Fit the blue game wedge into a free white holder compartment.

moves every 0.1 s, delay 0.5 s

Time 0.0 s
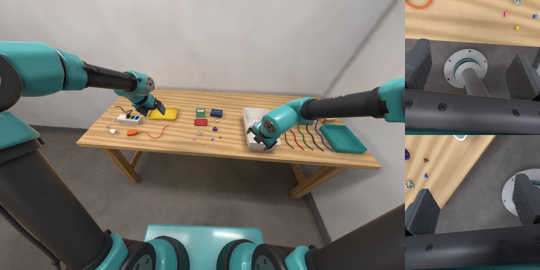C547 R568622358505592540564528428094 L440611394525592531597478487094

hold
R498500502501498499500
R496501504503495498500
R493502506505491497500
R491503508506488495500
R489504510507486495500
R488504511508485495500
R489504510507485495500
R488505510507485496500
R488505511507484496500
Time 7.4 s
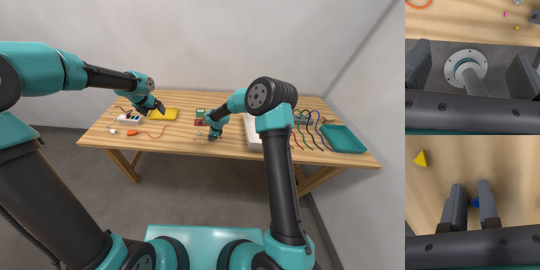C547 R515673403475597503513500599014 L440611394525592531597478487094

hold
R500489501502502503500
R500479501503505506500
R500478502504508509500
R498483503504510511500
R497488503504512511500
R495493503503514511500
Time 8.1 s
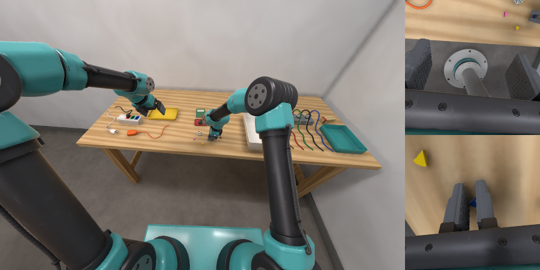C547 R515673403475597503513500599012 L440611394525592531597478487094

R494496504503515511500
R494496504504515511500
R494496504503515510500
R494497504503516509500
R494498504503517508500
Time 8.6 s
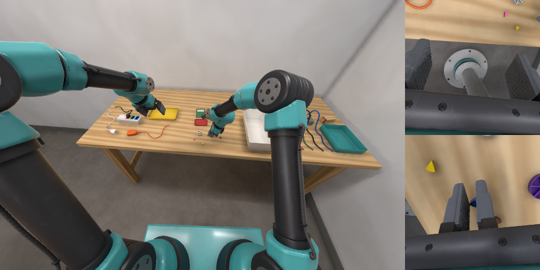C547 R514663405459590517531496595012 L440611394525592531597478487094

R494499504502517507500
R493499505501517505500
R493499505501518504500
R492498504501518504500
R492499504501518503500
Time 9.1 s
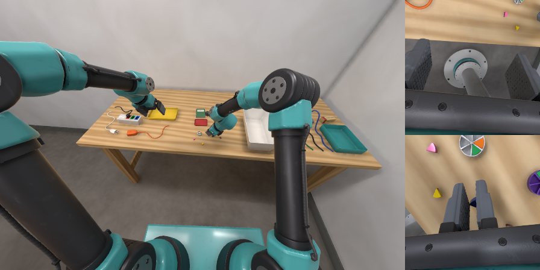C547 R511661407451580534556499583012 L440611394525592531597478487094

R492499504500518502500
R493500504499518501500
R493500505497519500500
R492501505496518500500
R492501504495517500500
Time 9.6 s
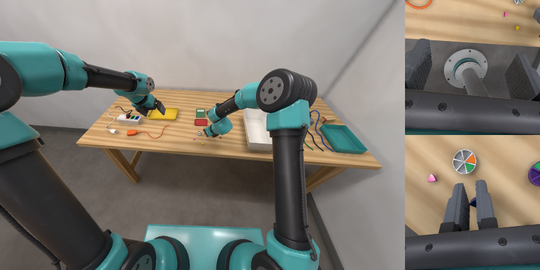C547 R508661409458575552580503560012 L440611394525592531597478487094

R492501504494518500500
R493503504493518501500
R492503504492516501500
R492503504491515501500
R492504504491514502500
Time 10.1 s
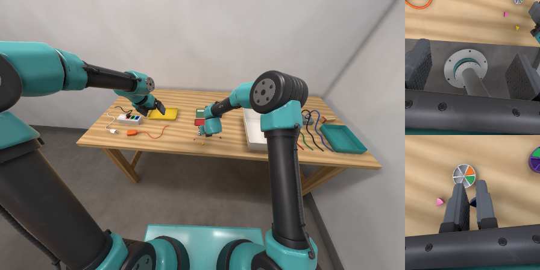C547 R503661412479577561596506526012 L440611394525592531597478487094

R494504503492512502500
R496503502494509502500
R497502502495506501500
R497502502496504501500
hold
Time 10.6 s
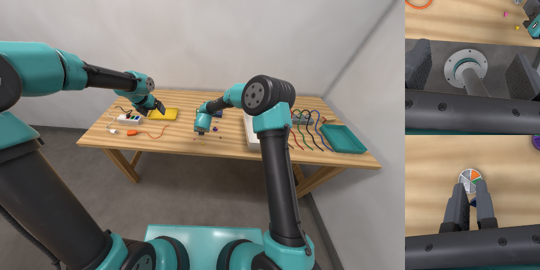C547 R499662414495584554600508496012 L440611394525592531597478487094

R500500500500501500500
hold
hold
hold
R500503507
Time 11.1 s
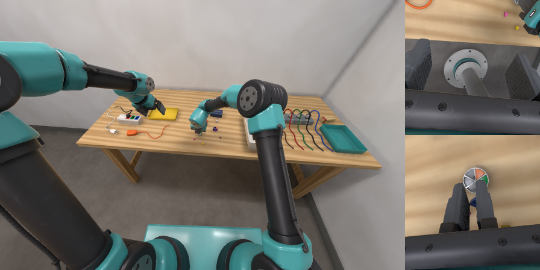C547 R497664415501590544597509479012 L440611394525592531597478487094

R500507513
R500508516
R500507515
R500506513
R500506510
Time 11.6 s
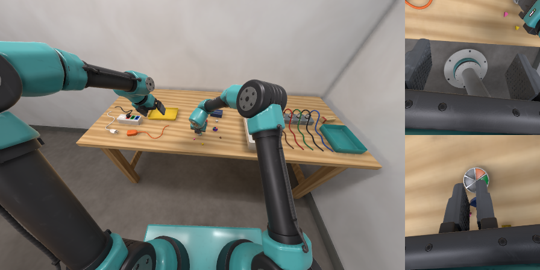C547 R497664415501590544597509479012 L440611394525592531597478487094

R500505506
R500506502
R500505500
R501504499
R501502498
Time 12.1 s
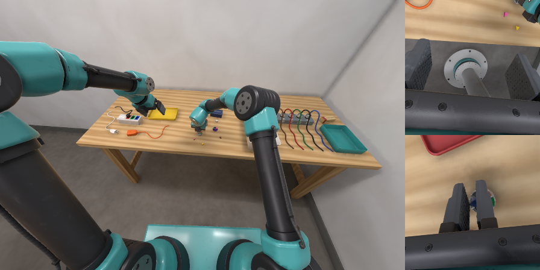C547 R497668424501590544597509479012 L440611394525592531597478487094

R501501498
R500500498499500500500
R500501498498500500500
R501501499494500498500
R500502501490500497500
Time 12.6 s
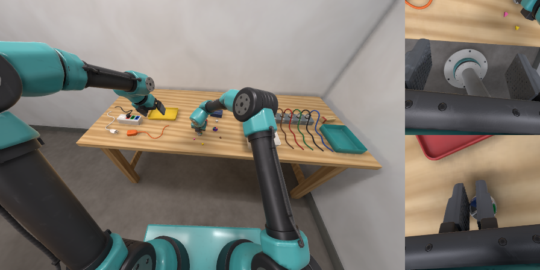C547 R497670424501590544597509479012 L440611394525592531597478487094

R499503501489500497500
R500503501490500498500
R500502501493500498500
R500501501496500499500
R499501500498500500500
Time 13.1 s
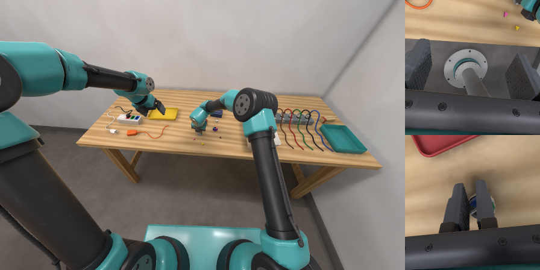C547 R497670423503593536597505478012 L440611394525592531597478487094

hold
hold
R500500500500500500505
hold
hold
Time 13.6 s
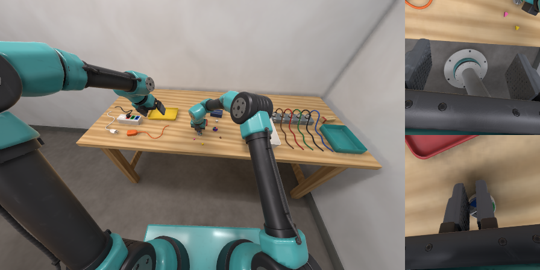C547 R497671424506597525597500478012 L440611394525592531597478487094

hold
hold
R500497500
R500495500
R500496500
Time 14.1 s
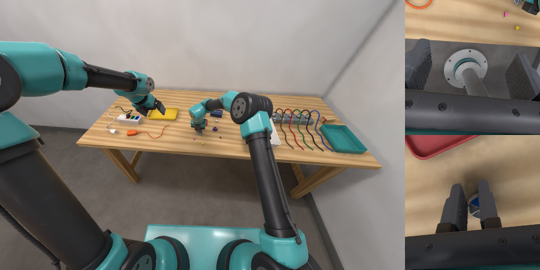C547 R497672424506597525597500478017 L440611394525592531597478487094

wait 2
R500500500500500500483
R501500502
R502500503
R502502502
R500503500
R500503500
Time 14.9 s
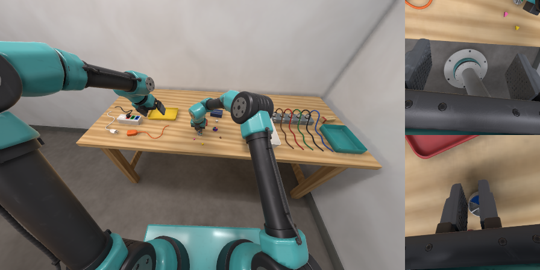C547 R497670423506597525597500478017 L440611394525592531597478487094

R500503500
R500503500
R500502500
R500503500
hold
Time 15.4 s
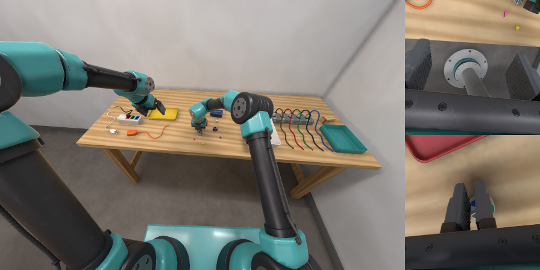C547 R498671424506597525597500478006 L440611394525592531597478487094

R500500500
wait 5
R500497500
R500495500
R500496500
hold
hold
R500488500500500500540
R500476498501500499540
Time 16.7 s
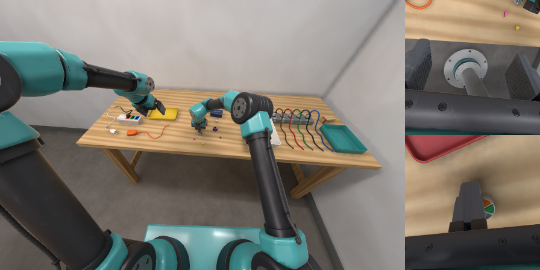C547 R498671424506597525597500478000 L440611394525592531597478487094

R499466494505500498540
R499463490509500498540
R500464489510500498540
R500469489509500498540
R499477492506500498540
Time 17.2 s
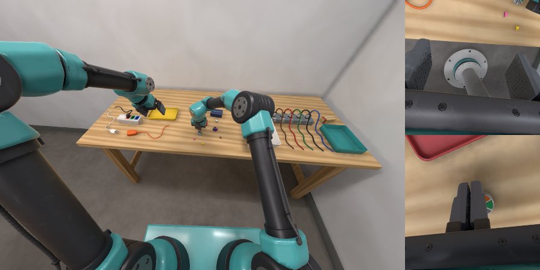C547 R498665424506596526597500478011 L440611394525592531597478487094

R499484495504500499540
R500492498502500500538
hold
hold
hold
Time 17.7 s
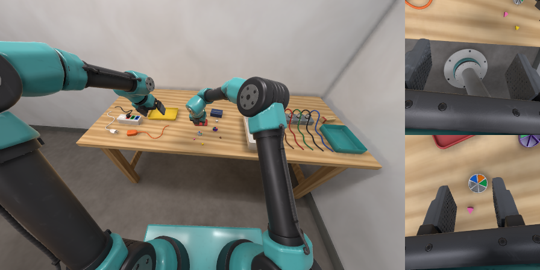C547 R497648419509591540597500478056 L440611394525592531597478487094

hold
hold
hold
hold
hold
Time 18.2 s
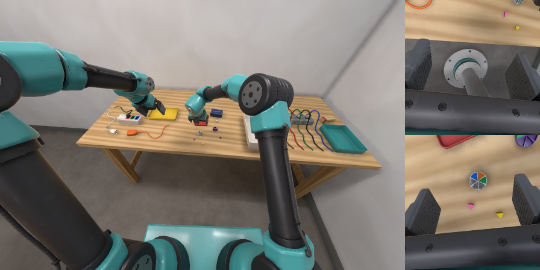C547 R497646418509590542597500478094 L440611394525592531597478487094

hold
hold
hold
hold
hold
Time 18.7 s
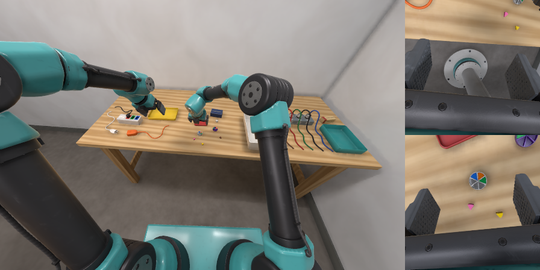C547 R497646418509590542597500478094 L440611394525592531597478487094

hold
hold
hold
hold
hold
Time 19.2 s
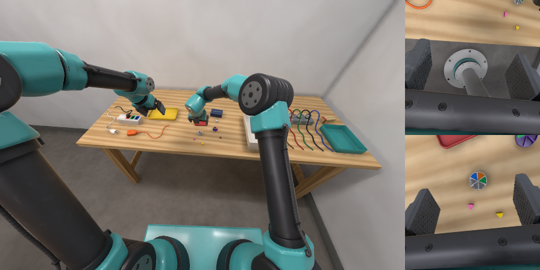C547 R497646418509590542597500478094 L440611394525592531597478487094

done
